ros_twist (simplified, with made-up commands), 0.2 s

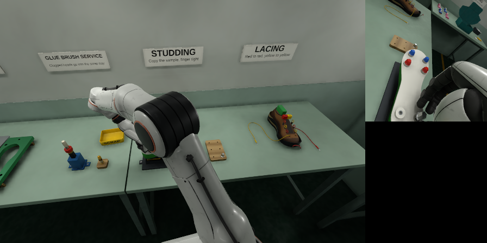R 556 185 147, 0 1 -100, -41 -91 -1, 22, tips 21 45 177, 34 88 178, 9 88 178, -14 57 94, -30 56 84. Base. Camera 24 139 761, 73 -17 -67, -22 -97 0

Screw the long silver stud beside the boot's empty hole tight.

twist: {linear: {x: 0.002, y: 0.001, z: 0.001}, angular: {x: 0.00, y: 0.02, z: 2.04}}
gripper: {position: 0.022}
thumb: {thumb_x: 0.000, thumb_y: 0.000, thumb_z: 0.000}
index: {index_x: 0.000, index_y: 0.000, index_z: 0.000}
middle: {middle_x: 0.000, middle_y: 0.000, middle_z: 0.000}
ring: {ring_x: 0.000, ring_y: 0.000, ring_z: 0.000}
little: {little_x: 0.000, little_y: 0.000, little_z: 0.000}
cmd_vel: {linear: {x: 0.000, y: 0.000}, angular: {z: 0.00}}
